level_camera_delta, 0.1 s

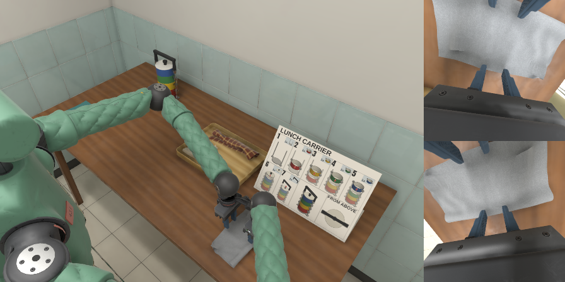R 153 1112 679, -6 100 4, 70 1 72, 35. L 64 1117 749, 8 99 -7, -65 0 -76, 35. Base. Camera 1931, 0 68 74, 100 1 0

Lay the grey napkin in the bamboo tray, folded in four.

R496506498500496500500 L503504498500502500500 B500500500
